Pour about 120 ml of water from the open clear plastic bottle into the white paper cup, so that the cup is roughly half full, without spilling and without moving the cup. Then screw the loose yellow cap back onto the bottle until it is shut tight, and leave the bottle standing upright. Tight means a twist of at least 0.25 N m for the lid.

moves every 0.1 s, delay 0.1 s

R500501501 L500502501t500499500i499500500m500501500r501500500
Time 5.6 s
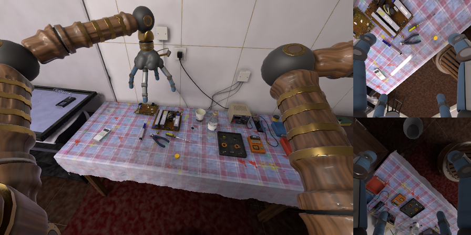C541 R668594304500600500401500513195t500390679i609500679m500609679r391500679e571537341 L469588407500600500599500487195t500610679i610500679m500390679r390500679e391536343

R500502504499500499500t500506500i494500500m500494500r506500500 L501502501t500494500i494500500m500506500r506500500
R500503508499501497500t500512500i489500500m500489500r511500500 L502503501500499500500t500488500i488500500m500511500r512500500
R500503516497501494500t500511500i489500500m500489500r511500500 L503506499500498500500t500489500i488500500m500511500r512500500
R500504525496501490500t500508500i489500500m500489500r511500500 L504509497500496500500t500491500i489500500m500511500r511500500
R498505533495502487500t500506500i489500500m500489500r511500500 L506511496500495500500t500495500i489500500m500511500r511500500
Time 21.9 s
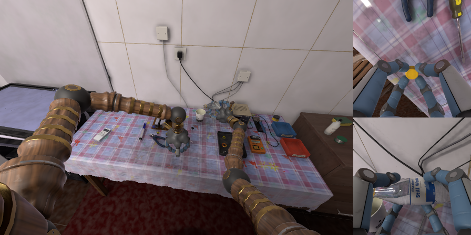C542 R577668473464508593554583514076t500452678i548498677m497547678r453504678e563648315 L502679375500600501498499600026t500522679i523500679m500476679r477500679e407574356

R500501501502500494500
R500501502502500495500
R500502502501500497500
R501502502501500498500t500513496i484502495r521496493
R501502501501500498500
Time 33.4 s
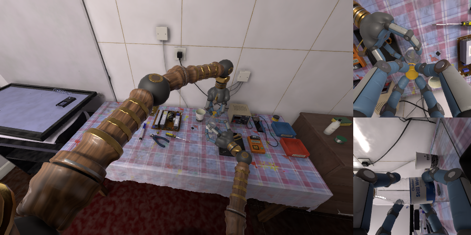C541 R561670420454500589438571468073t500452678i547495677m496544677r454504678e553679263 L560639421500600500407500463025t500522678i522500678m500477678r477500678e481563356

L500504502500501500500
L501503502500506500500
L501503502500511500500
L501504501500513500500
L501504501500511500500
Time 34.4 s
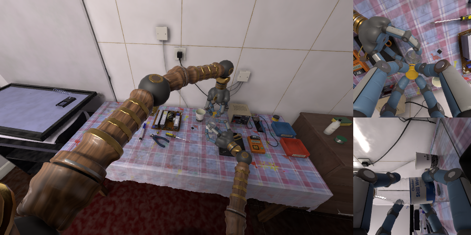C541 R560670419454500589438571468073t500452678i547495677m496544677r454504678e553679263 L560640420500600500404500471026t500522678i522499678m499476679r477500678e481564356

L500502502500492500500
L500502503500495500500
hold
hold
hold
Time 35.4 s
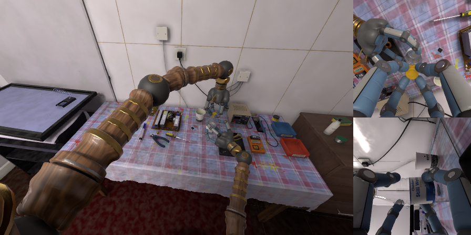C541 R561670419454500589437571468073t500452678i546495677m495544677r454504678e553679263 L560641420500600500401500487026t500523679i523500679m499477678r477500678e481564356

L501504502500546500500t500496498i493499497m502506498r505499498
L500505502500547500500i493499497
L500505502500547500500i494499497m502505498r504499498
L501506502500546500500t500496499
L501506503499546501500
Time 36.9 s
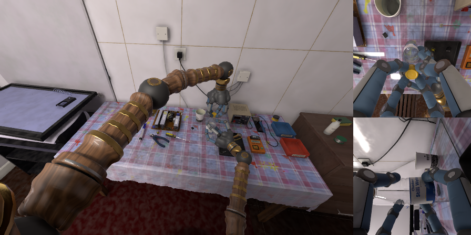C541 R561670420454500589438571468073t500452678i546495677m495544677r454504678e553679263 L560641420500600501584500554027t500523679i524500679m500476679r477500679e480567357

L501508503500547500500
L501508502500547500500
L500508502499547500500
L500507502499547500500
L501507502499543500500
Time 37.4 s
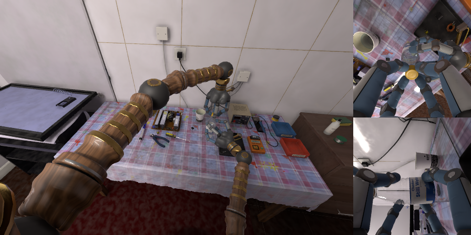C541 R561670420454500589437571468073t500452678i546495677m495544677r454504678e553679263 L560642420500600500595500467027t500523679i524500679m500476679r477500679e480568357

L501507502500526500500
L501507502500509500500
hold
hold
hold
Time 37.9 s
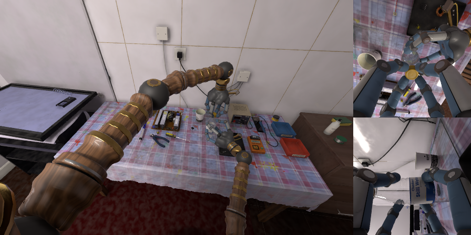C541 R561670420454500589437571468073t500452678i546495677m495544677r454504678e553679263 L560642420500600501579500438027t500523679i524500679m500476679r477500679e480569357

hold
hold
hold
hold
hold
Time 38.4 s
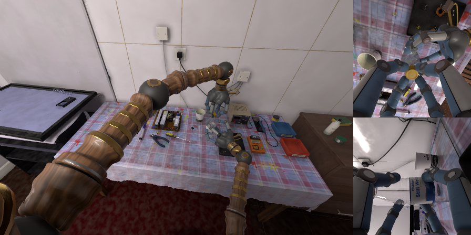C541 R561670420454500589437571468073t500452678i546495677m495544677r454504678e553679263 L560642420500600501579500439027t500523679i524500679m500476679r477500679e480569357

L500507502499501500500t500494497i492499497m503507497r506501497
L500506502499511500500t500488494i484499492m503515493r515501492
L501505502500522500500t500482490i474499486m502525487r524500486
L501505502500526500500t500480489i471500483m502528484r527500484
L500504502499527500500r527499484
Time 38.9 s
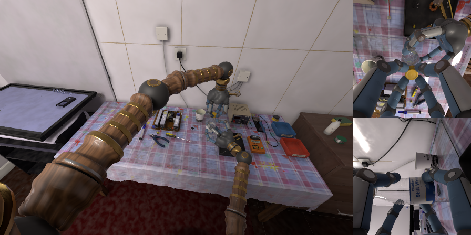C541 R561670420454500589437571468073t500452678i546495677m495544677r454504678e553679263 L560642420500600501559501419025t500522678i522498678m499477678r478502678e480569357

L500504503499527500500t500481489i473503484m504528484
L501504503500527500500m506528484r527496484
L501503502500528500500i474506484m508528484r527494484
L500503502499527500500i474507484r527492483
L500504502499520500500
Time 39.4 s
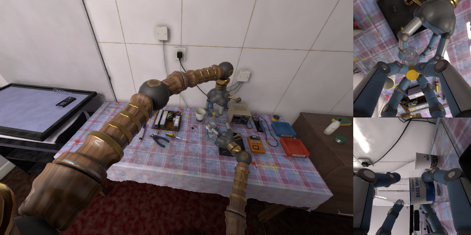C541 R561670420455500589437571468073t500452678i546495677m495544677r454504678e553679263 L560642420500600501516501401024t500521678i521496678m495477678r477505678e480569356

L501504502500513500500i474510484m511527484r527490483
L501503502500510500500
L500503503499510500500i474512484m513527484r527488484
L500504503499510500500
L501504502500510500500i473513483m515527483r526486484
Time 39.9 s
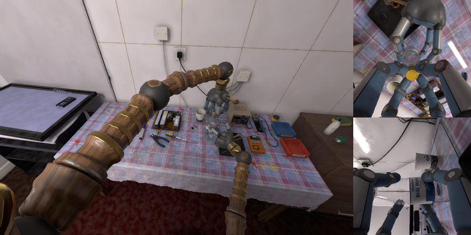C541 R561670420455500589437571468072t500452678i546495677m495544677r454504678e553679263 L560642420500600500494500400024t500521678i521496678m494477678r478505677e481569356

L501503502500510500500
L501503502500510499500t499481489i473514483m516527483r526485484
L501503502499510499500
L500504502499511500500t499481488i473515482m517527483r526483484
R500501502500500500500 L500502502500499500500t499481488i473516482r525483484
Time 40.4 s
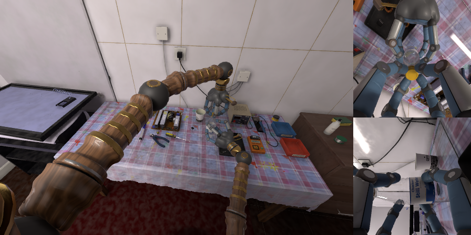C541 R561670419456500590437571469072t500452678i546495677m494544677r454505678e553679262 L560642420500600500475500403024t500521678i522496678m495478678r478505677e480569356

Lt499481488i473517482m518527483r525482484
Lt499481489i472517482
R498502502
Lt499480488r523486485
Lt499480488m516527483
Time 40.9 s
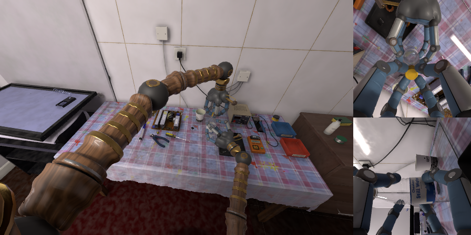C541 R561670419457500590436571470072t500453677i546496677m495544678r454505678e554679261 L560642420500600501481501402024t500522678i523498679m498478678r479500677e479569356

Lt499480488i471516481
Lt499480488
Lt499480488r523486486
Lt499480488m516526484
Lt499480488
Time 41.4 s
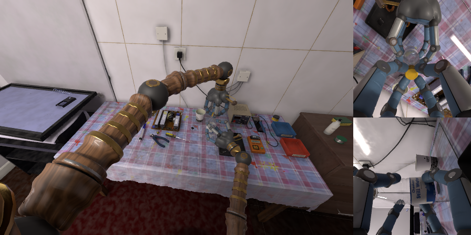C541 R561670419457500590436571470071t500453677i546496676m494544678r455506678e554679261 L560642420500600500482501402024t500522678i523499679m498478678r480495677e479569357

Lt499484491i475510485m510522487r518497490
Lt500494497i490504496m504508496r507498497
Lt500501500i500501500m500499500r499500500
Lt500501500i501501500
Lt500501500i502501500m502499500r499499499
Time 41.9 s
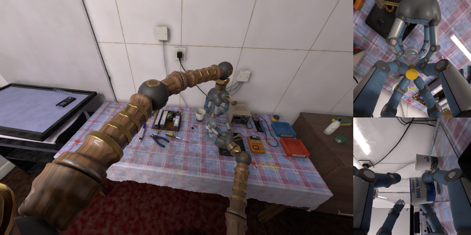C541 R561670419457500590437571470071t500453677i546496677m495544677r455506678e554679261 L560642420500600500481501402028t500524679i524497679m496476678r477496678e479569357

Lt500502500i502501500m502499500r499499499
Li502501499m502498499
Lm502499499
hold
Lm502500500r500499500
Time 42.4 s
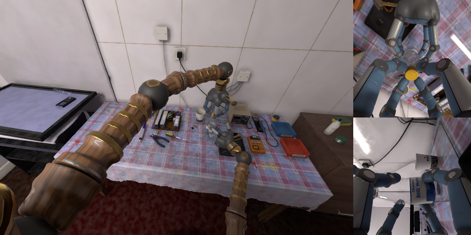C541 R561670419456500590437571469071t500453678i546496677m495544677r455505678e553679262 L560642420500600500480500402033t500526679i527499678m497474678r476496677e479569356

hold
hold
hold
hold
Lm501501500
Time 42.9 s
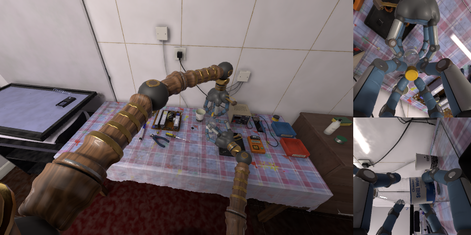C541 R561670419456500590437571469071t500453678i546496677m495543677r455505678e553679262 L560642420500600500480500402033t500526679i527499678m498473678r475495677e479569356

R499501501
hold
Lr500499499
Lm500501499
hold
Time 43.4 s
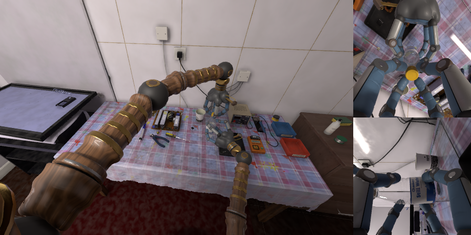C541 R561670419456500590437571469071t500453678i546496677m495544677r455505678e553679262 L560642420500600500480500402033t500526679i527499678m499474678r475495677e479569356

Lm499500500r501500500
R500501501t500514496i484504495m505483494r520494493
hold
Lm500501500
R499501501 Lr502500500
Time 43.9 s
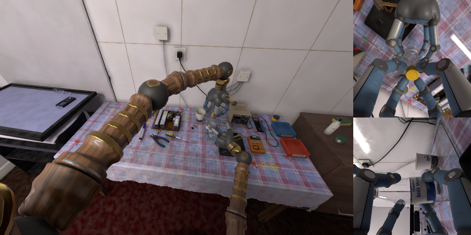C541 R561670419456500590437571469071t500453678i546496677m496544677r456506678e553679262 L560642420500600500480500402033t500526679i527499678m498474678r475495677e479569356

hold
Lr502500499
hold
R499502502t500511497i486504496m504486496r516496495 Lt500506500i505500501m501494501r495501500
Rt500497500i501504500m504502500r499496500 Lt500512500i511501501m501488501r487503501
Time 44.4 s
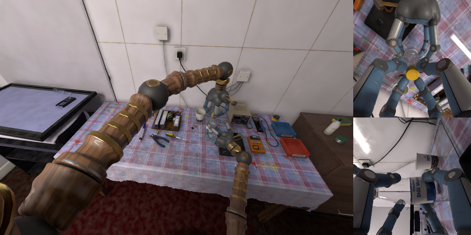C541 R561670419456500590437571469071t500453678i547496677m496544677r456506678e553679262 L560642420500600500480500402034t500527679i528499678m498474678r474495677e479569356

Rt500482501i518504502m504520502r480496502 Lt500516500i515501501m501483501r478504501
R500502501t500477500i524504501m504526501r474496501 Lt500514500i514501500m501485500
Rt500480500i523504500m503525500r476496500 Lr490502501
Rt500491500i511501500m501513500r488497500 Lm500495500
Rt500498500m500504500r496498500
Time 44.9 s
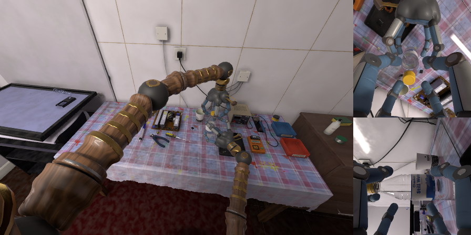C541 R561669419456500590437571469120t500430679i570500679m500569679r431501679e553679262 L560642420500600500480500402070t500545679i545500679m500456679r454500679e479569356

hold
R501501499i499500500 L500498503
R504498495 L499491502
R508493487 L495479501
R512487476 L487466500
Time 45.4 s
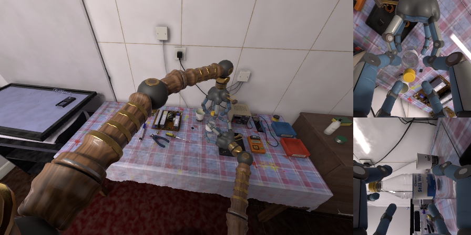C541 R562668417456500590437571469122t500429679i571500679m500571679r429500679e554679260 L559639420500600500480500402072t500546679i546500679m500454679r454500679e479568356

R515482469 L476462498
R516482467 L466467496
R515484467 L459476495
R516485467 L454484494
R514488473 L460491495
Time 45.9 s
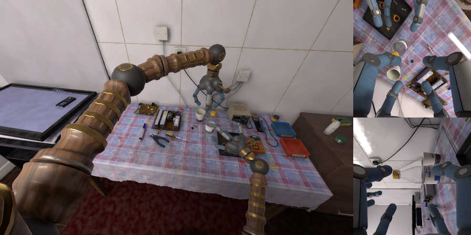C541 R571658399456501590437571469122t500429679i571500679m500571679r429500679e565682245 L543621417500600501480501402072t500546679i546500679m500454679r454500679e460557361

R509493482 L472496497
R505497492 L485500499
R503500498
hold
hold
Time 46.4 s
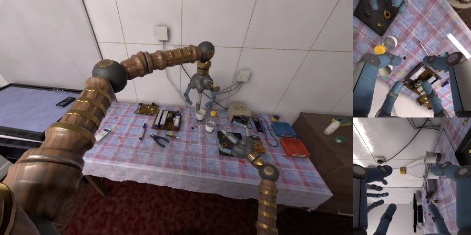C541 R575655391456500590437571469122t500429679i571500679m500571679r429500679e572683236 L532618415501600501480501402072t500546679i546500679m500454679r454500679e445554362

R500502502
hold
hold
R499502502 L499502502
hold
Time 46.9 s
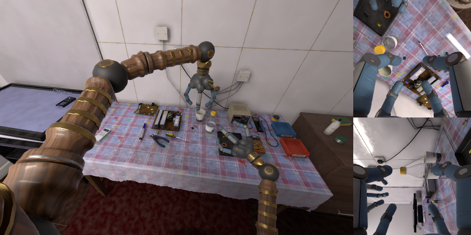C541 R575655392456500590437571469122t500429679i571500679m500571679r429500679e572683236 L532618415500600500480500402072t500546679i546500679m500454679r454500679e445554362

hold
hold
hold
hold
hold
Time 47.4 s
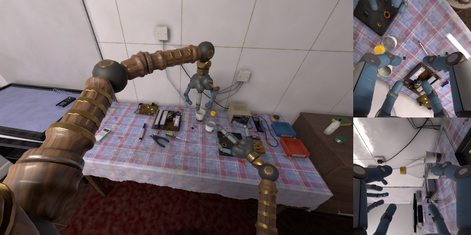C541 R574655392456500590437571469122t500429679i571500679m500571679r429500679e572683236 L532618415500600500480500402072t500546679i546500679m500454679r454500679e445554362

hold
hold
hold
hold
hold
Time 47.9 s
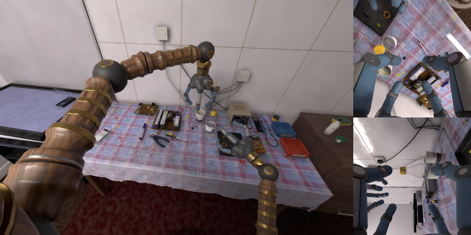C541 R575655392456500590437571469122t500429679i571500679m500571679r429500679e572683236 L532618415500600500480500402072t500546679i546500679m500454679r454500679e445554362

hold
hold
hold
hold
hold
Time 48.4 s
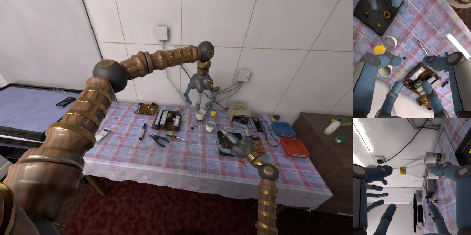C541 R575655392456500590437571469122t500429679i571500679m500571679r429500679e572683236 L532618415500600500480500402072t500546679i546500679m500454679r454500679e445554362

done
